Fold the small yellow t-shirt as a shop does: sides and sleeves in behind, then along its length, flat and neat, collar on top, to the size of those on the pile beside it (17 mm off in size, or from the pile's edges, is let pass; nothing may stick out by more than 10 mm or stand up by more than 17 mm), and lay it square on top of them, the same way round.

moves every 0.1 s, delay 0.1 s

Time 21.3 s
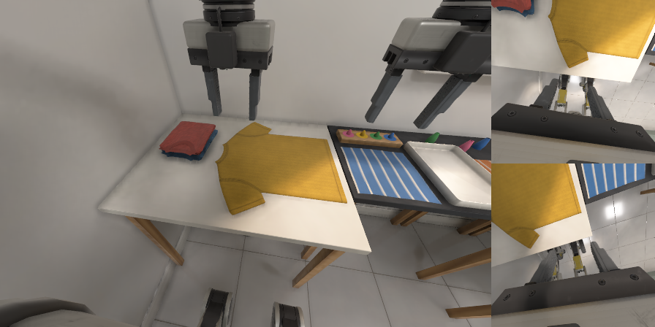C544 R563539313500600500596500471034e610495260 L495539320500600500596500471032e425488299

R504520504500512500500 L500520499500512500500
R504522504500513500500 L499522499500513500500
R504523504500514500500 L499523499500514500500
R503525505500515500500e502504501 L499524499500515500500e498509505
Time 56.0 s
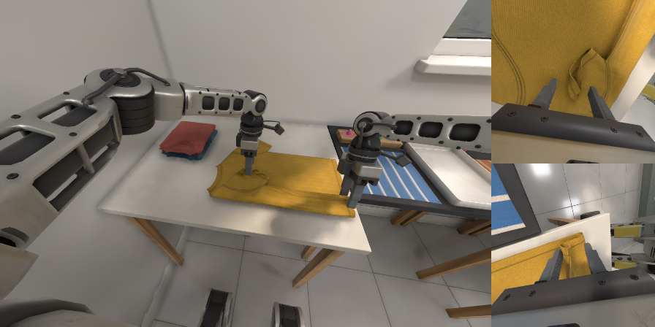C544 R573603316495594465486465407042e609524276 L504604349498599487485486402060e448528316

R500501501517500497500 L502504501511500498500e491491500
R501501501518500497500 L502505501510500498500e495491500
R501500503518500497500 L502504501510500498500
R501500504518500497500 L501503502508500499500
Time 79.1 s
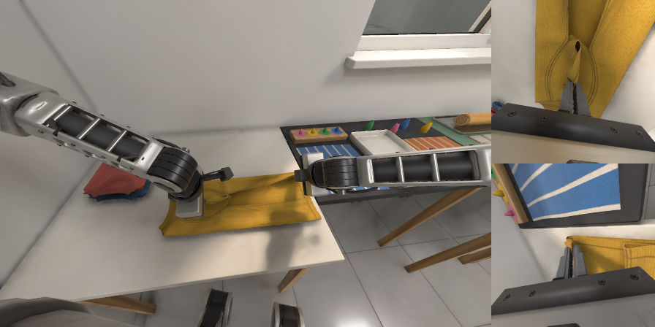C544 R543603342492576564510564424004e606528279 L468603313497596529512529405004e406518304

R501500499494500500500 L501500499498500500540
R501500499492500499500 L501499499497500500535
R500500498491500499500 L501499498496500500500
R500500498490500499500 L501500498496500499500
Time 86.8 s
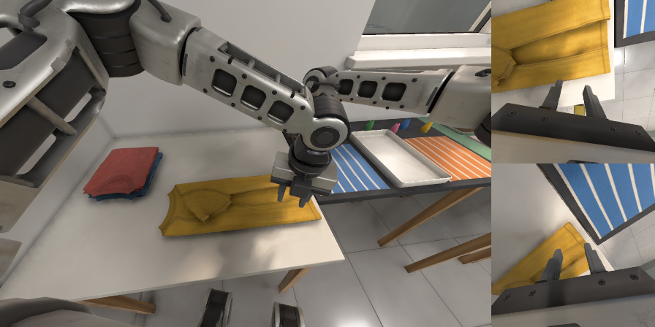C544 R543588343502599486597495475041e584522292 L529587306499600505597502474040e463505310

R498506502500490502500 L520507504501490499500e520504496
R497508501500490501500 L520509504501490499500e520506496
R497509501500490501500 L518510503501490499500
R498510501500490501500 L516511503501490499500
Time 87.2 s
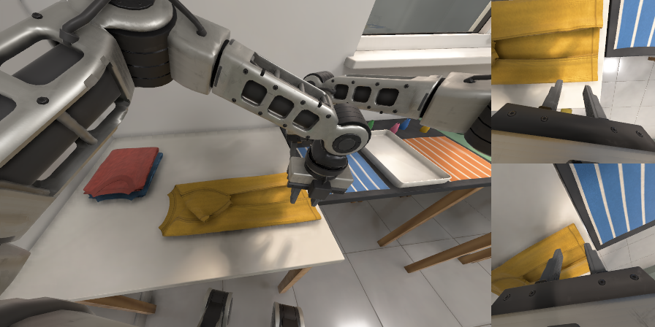C544 R542591343502599486599497490041e583524293 L537590308499600507599502489040e472508308

R498510501500491501500 L515512503501490499500
R498510500500491501500 L513512503501491499500
R498510500500491501500 L510511502501492499500
R498510500500492501500 L507510501501492500500
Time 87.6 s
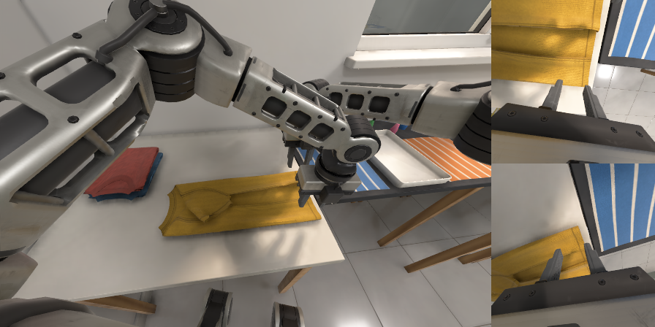C544 R541595344502599486600498504041e582527294 L543596309499600508600501503040e477512307

R499509500500493501500 L505509501500493500500
R499509500500495501500 L504509501500495499500
R500509500 L503509500
R500508500500499500500 L502508500500499500500
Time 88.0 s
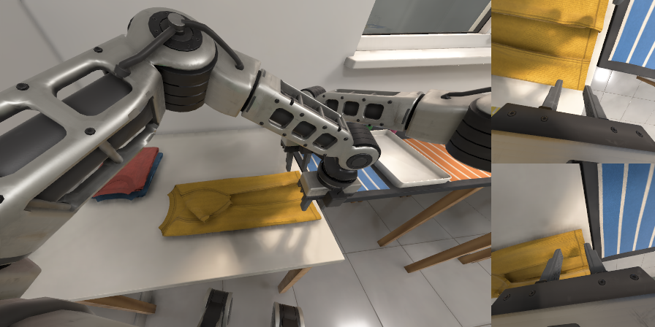C544 R541599344502599486599500511041e581529294 L545599309499600508599500511040e480514306

R500508500500499500500 L501508500500499500500
R499508500 L500508500500499500500e500509502
R499507500500499500500e498500501 L500507500500499500500e499511503
R500504500 Le499507502
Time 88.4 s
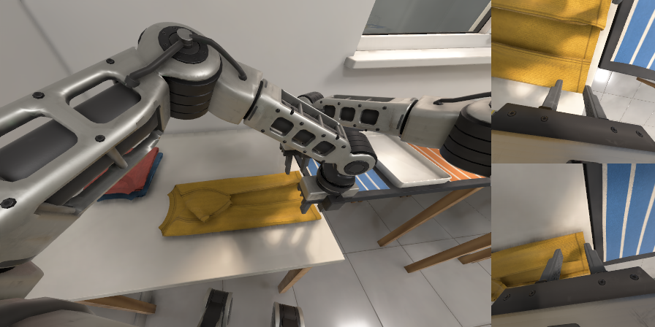C544 R541603343502599486599500512041e580530294 L545603309499600508599500512040e480518307

L500501500
hold
hold
R500501500 L500502500
R500504500 L500504500
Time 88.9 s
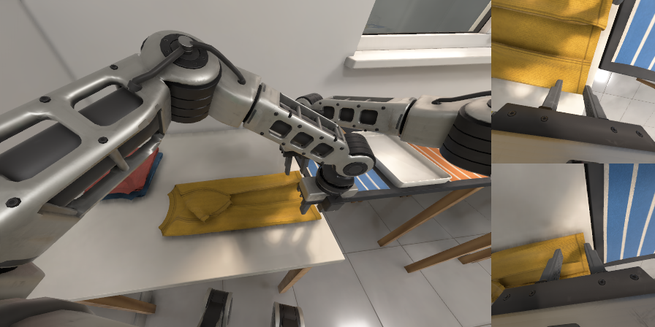C544 R541603344502599486599500513041e580530294 L545603309499600508599500512040e480519307

R500506500 L500506500
R499506500 L500506500
R499506499 L500507500
R499507499 L500507500e499509502
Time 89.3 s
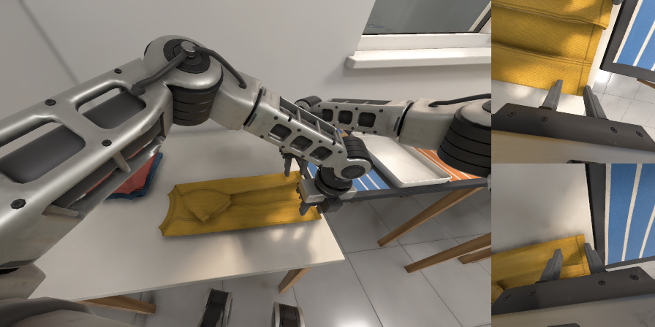C544 R541605344502599486599500513041e580531294 L545605309499600508599500512040e480520307

R500507500 L500507500e498513503
R500507500500500500497 L500507500e499511502
R499506499 L500506500e499506501
R499504500 L500504500e501503500
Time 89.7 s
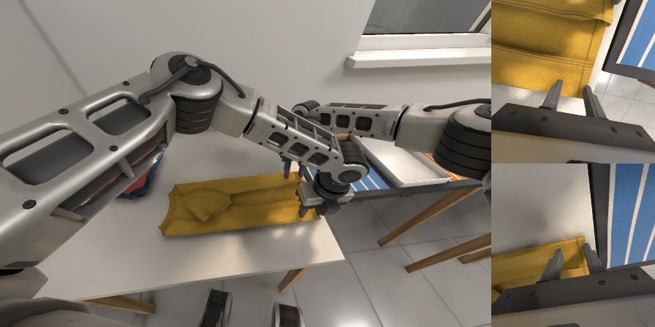C544 R541608343502599486599500513038e580533295 L545608309499600508599500512040e480524308

R500503500 L499503500e501502500
Le501502500
R500502500
hold
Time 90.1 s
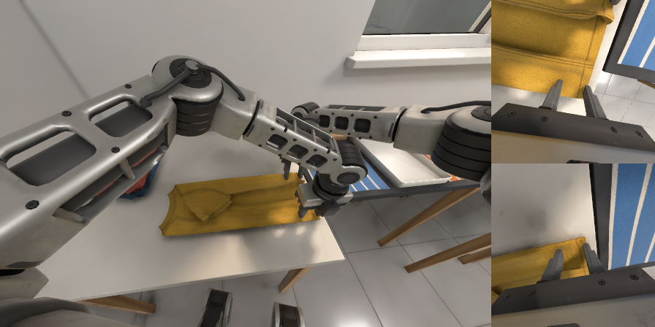C544 R541609344502599487599500513038e580533295 L545609309499600508599500513040e480525308

R500502500499500500490 L500502500500500500490
R500502500499500501490
hold
R500502500500500500500
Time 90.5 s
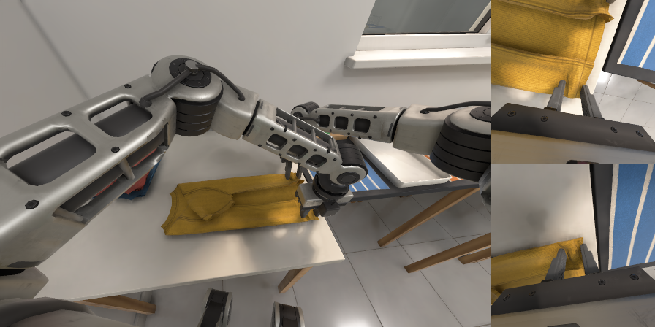C544 R541608344501599486599500513028e579533295 L545609309500600508599499513030e480525308

hold
hold
hold
R500502500500500500490 L499502500500500501490
R500502500500500500490
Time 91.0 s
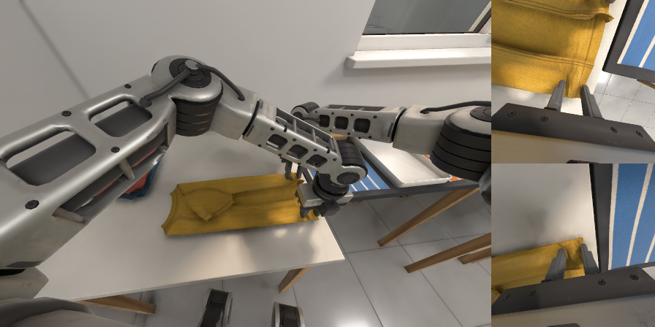C544 R541608344502599486599500512028e579533295 L545609309499600508599500513027e480525308

hold
hold
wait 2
R500502500500500500492 L500503500500500500490
L500503500500500500490
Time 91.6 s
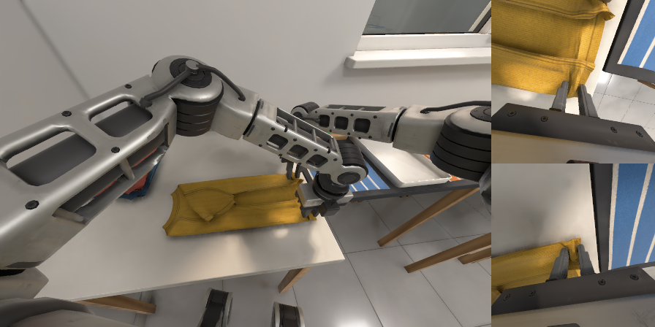C544 R540608344502599486599500512012e579533295 L545609309499600508599500513020e480525308

hold
L499503500500501500503
hold
hold
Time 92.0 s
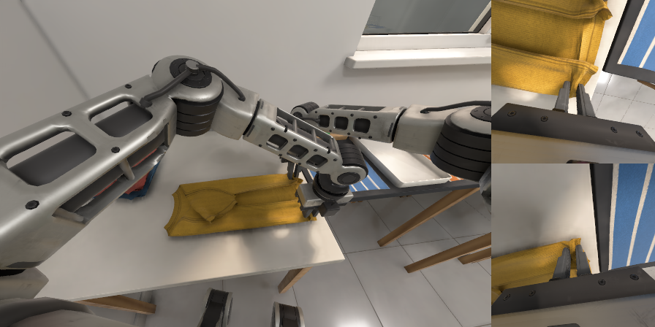C544 R540608344502599486599500513011e579533295 L545609309499600508599500512014e480524308

R501502499500500500503
hold
hold
R500502500499500500497
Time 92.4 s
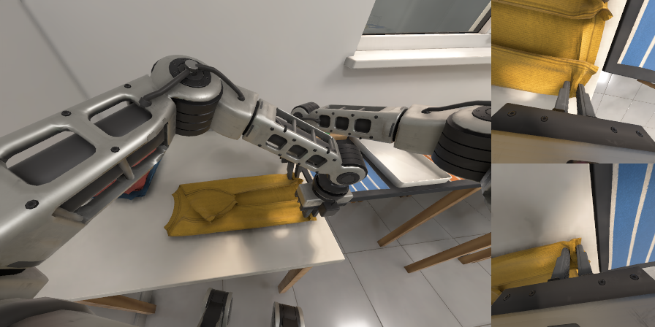C544 R540608343502599487599500513014e580533295 L545609309499600508599500512014e480524308

hold
hold
R500502500500500500494 L500502500500500501493
R500502500500500500494 L500502500500500501493
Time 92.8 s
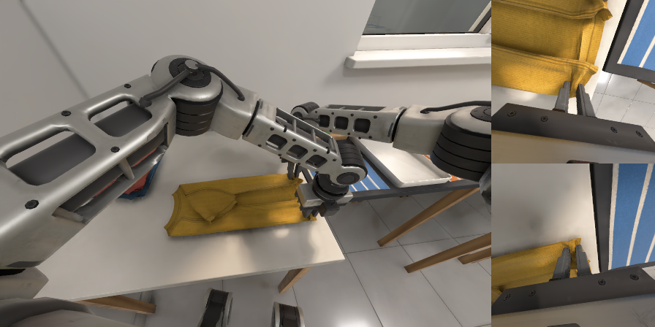C544 R540608343502599486599500512005e579533295 L545609309499600508599500512014e480524308

L500503500500500500493
hold
hold
R500502500500500500490
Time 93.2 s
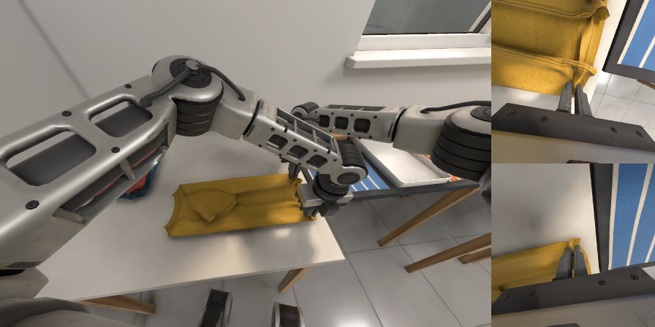C544 R540608343502599486599500513005e579533295 L545609309499600508599500513007e480524308

hold
hold
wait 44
R500499500 L499500500
R500496500 L499497500
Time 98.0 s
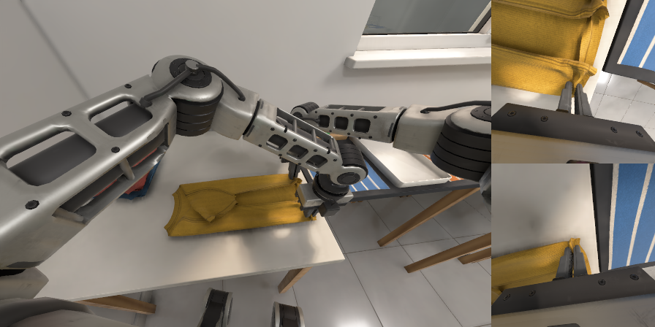C544 R540608343502599486599500513004e579533295 L545608309499600508599500513007e480524308

R499493500 L499493500
R499491500 L499490500
R498489500 L498489500
R498489500 L498489500
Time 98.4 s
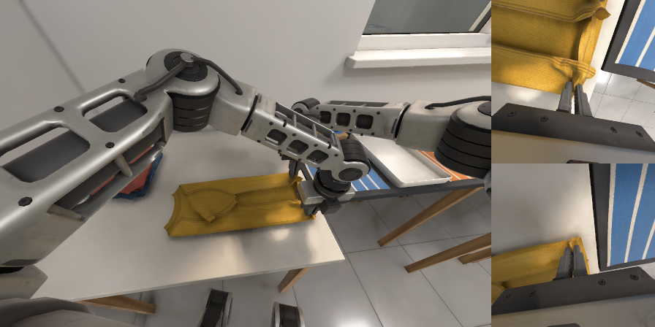C544 R540605343502599486599500513004e580531294 L544605309499600508599500512007e478522309

R498489500 L498489499
R498489499 L497489499
R497490499 L497490499
R497491500 L497491500
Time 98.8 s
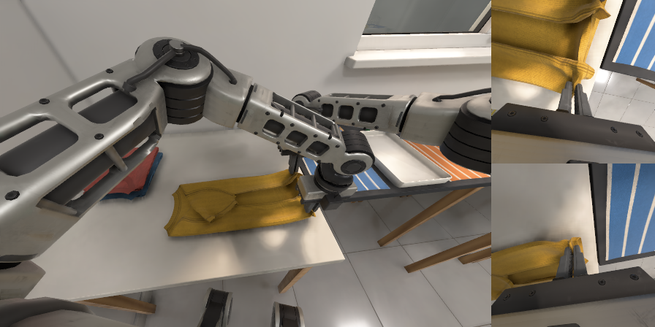C544 R539600343502599486599500513004e580529294 L543600309499600508599500512007e477519309

R497492500 L497492500
R497493500 L497494500
L498496500
R499499500
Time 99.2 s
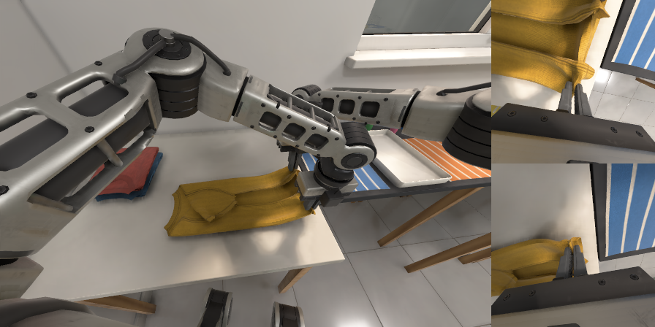C544 R538597343502599486599500513004e580527294 L542597309499600508599500512007e475518309

hold
hold
R498496499 L498496499
R496491499 L496492499
R494488499 L494488499
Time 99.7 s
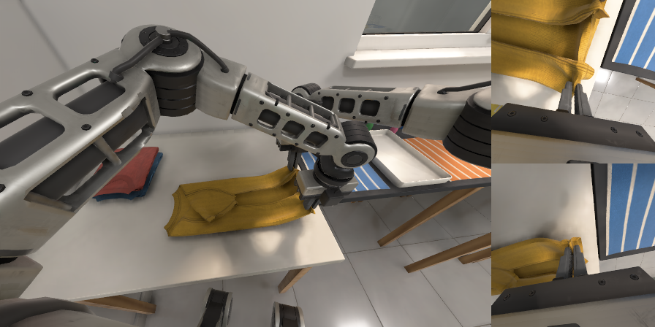C544 R537595343502599486599500513004e579526294 L541595309499600508599500512007e474516310

R493487499 L493487499
R491486499 L491487499e491489501
R490486499 L490486499e491486500
R489486498 L489485499
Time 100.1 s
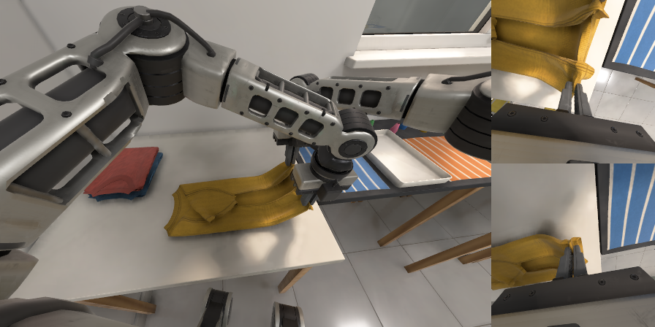C544 R533590342502599486599500513004e578524295 L538590308499600508599500512007e470512310

R489485498 L488485499
R486485498 L486486498
R485486498 L485486498
R484486498500500499500 L484486498500500499500
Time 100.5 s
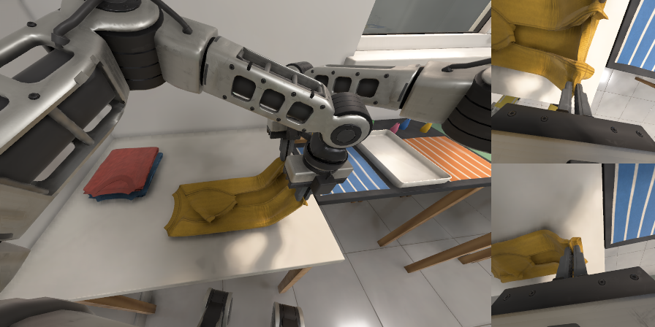C544 R528584341502599486599499513004e574521295 L532584307499600508599500512007e464507310

R482486498 L482486498
R480487498500500499500 L480487498500500499500
R480488498500500499500 L480488497500500499500
R480489498500500499500 L480489497500500499500
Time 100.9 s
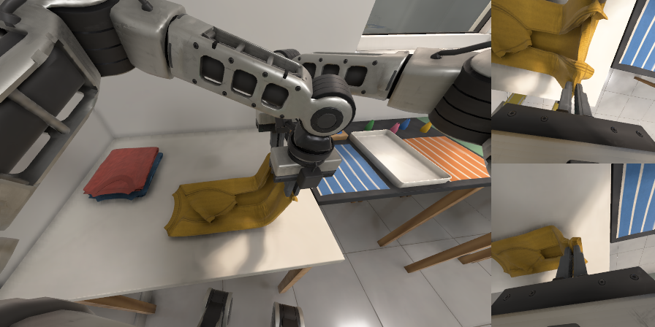C544 R520578340504599486599498513004e568518296 L524578306501600509599498512007e454503311

R479491497500500498500 L479490497500500499500
R478492497500500498500 L478492498500500498500
R478492497500499498500 L478493498500500498500
R479493498501500498500 L479494498500500498500e475494496
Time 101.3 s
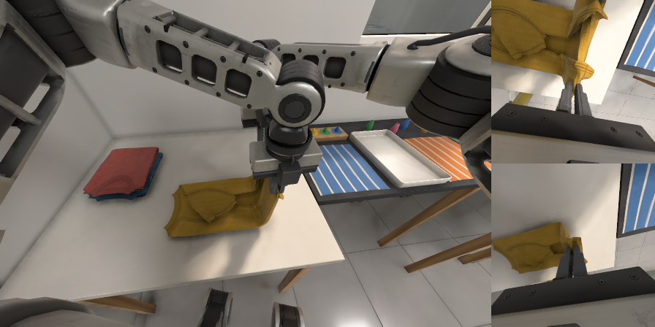C544 R510574339507599486599495514004e559516297 L515574305504600509599495512007e443501310

R479495498501500498500 L479495497500500498500e475494495
R480497497500500498500 L480497497500500498500
R480499497500499498500 L481498498500500498500
R481500498501499498500 L481499498500500498500
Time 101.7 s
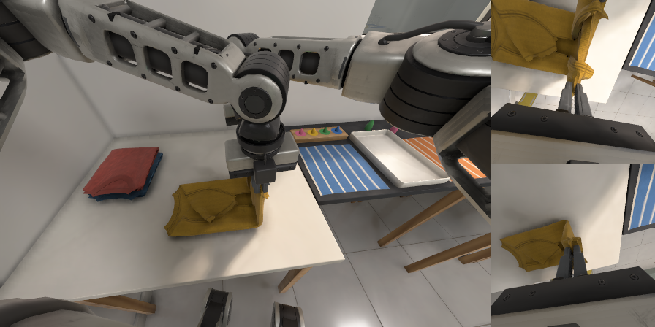C544 R502572338510599487599492514004e550516297 L506572304507599509599491512007e433500308

R482500498501500498500 L482500498500501498500
R484501498500500498500 L484501498500501498500
R486501498500500498500 L485501498
R487501499500500498500 L487501498500500499500
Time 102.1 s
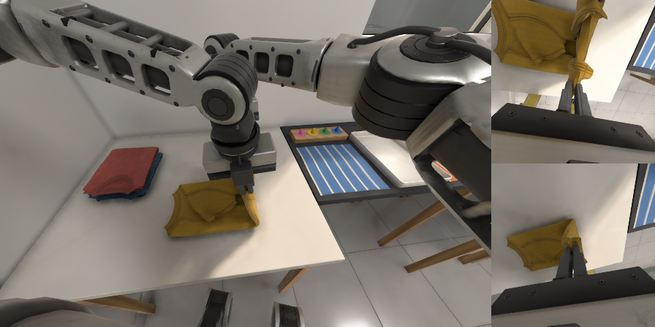C544 R495573337513598488598489514004e541517296 L499573303510599509599489511007e423501306

R489501499 L489501498500500499500
R493501499500500499500 L494501499500500499500
L498501500
hold
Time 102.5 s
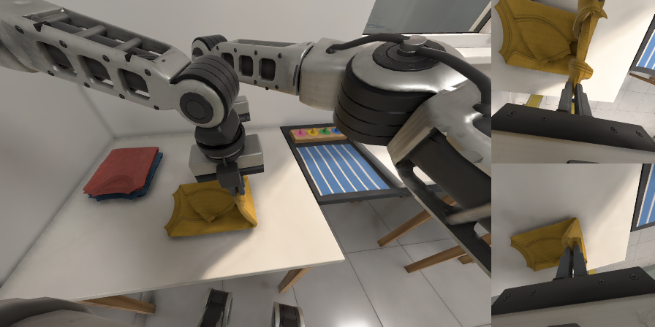C544 R491573337514598488598487514004e537518295 L496573303512599509599487511007e420502305

L500500500
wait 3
R501500500 B500500501
B500500502
R501500501 L501500500 B500500503
R502500501 L502500500 B500500505
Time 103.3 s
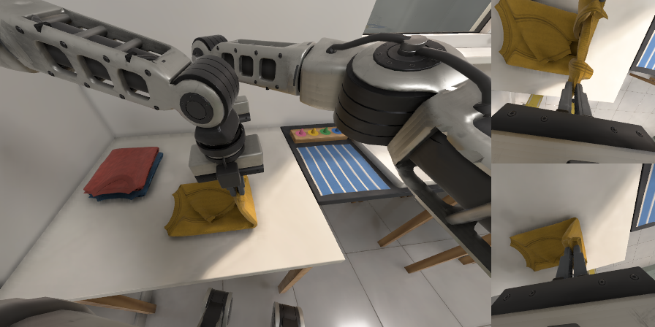C544 R492573337514598488598487514004e537518295 L496573303512599509599487511007e420502305

R503500500500501500500 L502500500500501500500 B500500507
R504500500 L503500500 B500500508
R505500500500502500500 L504500500500501500500 B500500509
R507500500 L504500500500502500500 B500500511
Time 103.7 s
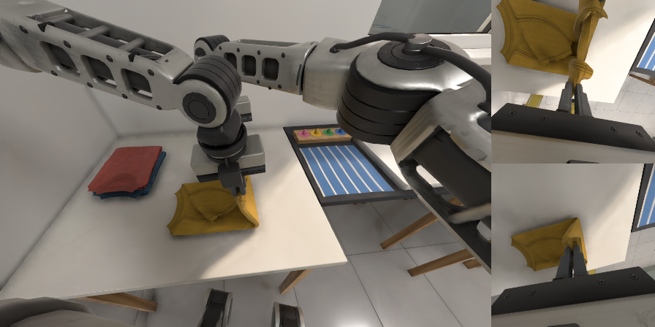C544 R493573337514598487598487513004e539518296 L497573303512599509599487510007e421502306

R507500500500502500500 L505500500 B500500512
R508500500500502500500e508495501 L506500500500502499500 B500500513
R510500500500503500500 L507500500500502499500 B500500515
R511500501500503500500 L507500500500503500500 B500500516
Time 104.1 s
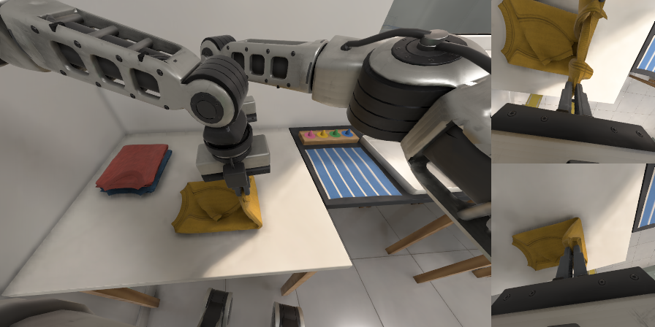C544 R496573337514598487599487510004e543516296 L499573303512599509599487507007e422502306

R511500500500503500500 L508500500500503500500 B500500517
R512500500500503499500 L509500500500503500500 B500500518
R514499500500503499500 L510500499500503500500 B500500519
R515500499500503500500 L510500499500504500500e510497502 B500500520
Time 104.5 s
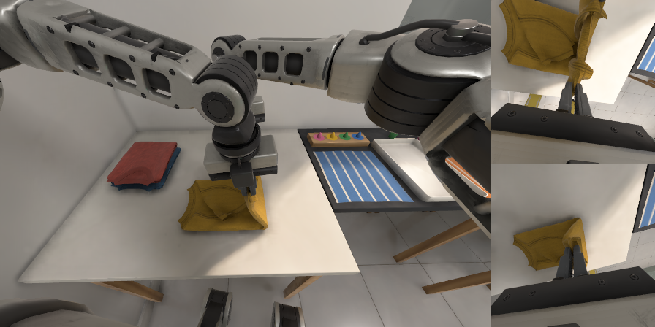C544 R501573337514598487599487506004e548515297 L503573303513599508599487503007e426502308

R516500499500504500500 L510500499500504500500 B500500521
R516500499500504500500 L511500500500504500500 B500500522
R516500499500504500500 L512500499500504500500 B500500522
R517500498500504500500 L512500498500504500500 B500500523
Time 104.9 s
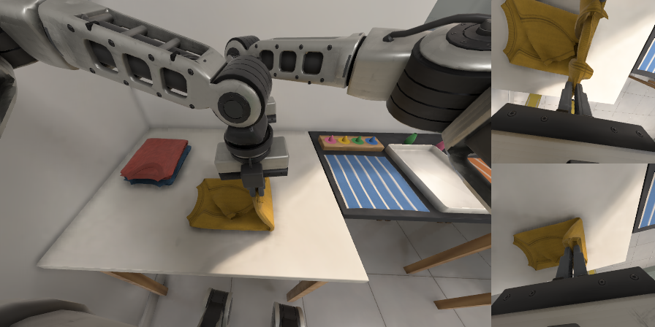C544 R508573337513598486599487500004e556514297 L508573303513599507599487497007e431502309

R518500498500505500500 L513499498500504500500 B500500523
R518500498500505500500 L513499498500504500500 B500500524
R519500497500505500500 L513500498500505500500 B500500524
R519500497500505500500 L513500498500505499500 B500500525
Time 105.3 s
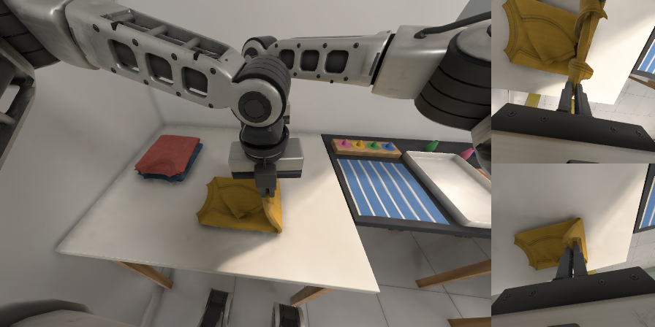C544 R516573336512598485599487493004e564513296 L513573302513599507599487491007e436502310

R519500497499505500500 L513500497500505499500 B500500525
R519500496499504500500 L513500497500505500500 B500500525
R519500495500505500500 L514500496500505500500 B500500525
R520500495500505500500 L514500496500505500500 B500500525
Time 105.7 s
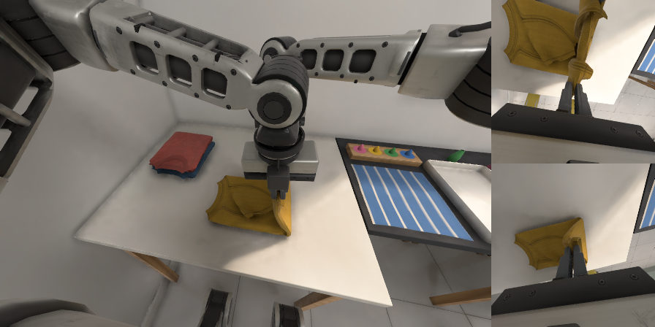C544 R524573334510598484598487487004e572513295 L519573301514599506598487483007e442503311

R520500495500505500500 L514500496500505500500 B500500525
R519500495500505499500 L514500496500505500500 B500500524
R519499494500505499500 L513500495500505500500e514498499 B500500524
R519499494500505500500 L513500495500504500500 B500500524
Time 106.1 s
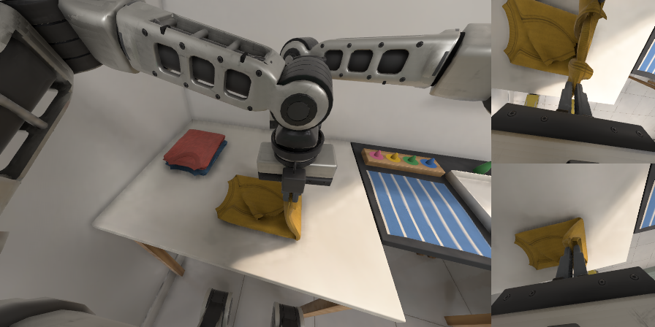C544 R533573332510598483597487479004e580512292 L525573299514599504596487476007e448503311

R519500494500505500500 L513500495501504500500 B500500524
R518501493500505500500e516495491 L513500496500505500500 B500500523
R517500493500504500500e515495491 L512500495500505499500 B500500522
R517499493500504500500 L512500495500505499500 B500500521
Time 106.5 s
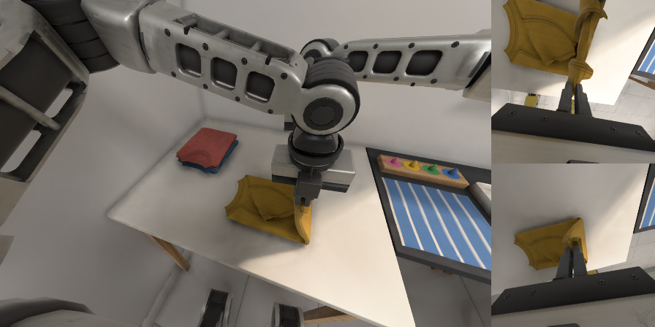C544 R540573329508598483595487472004e588510289 L530573297514599504594487469007e453504311

R517500493499505500500 L512500495500504500500 B500500520
R516500493499505500500 L511500495500504500500 B500500519
R515500493500504500500 L510500495500504500500 B500500519
R514500493500503500500 L510500495500504500500 B500500518
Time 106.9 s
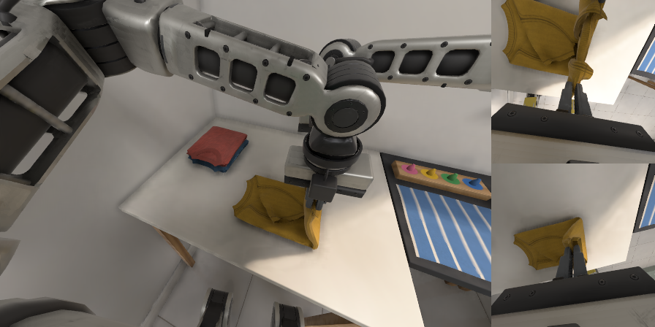C544 R548573326507598482593487466004e594510285 L535573294515599503592487463007e458505310

R513500494500503500500 L509500495500504500500 B500500517
R513500494500504499500 L509500494500504500500 B500500515
R512500493500504499500 L509500495500503500500 B500500514
R512500494500503500500 L508500495500503500500 B500500513
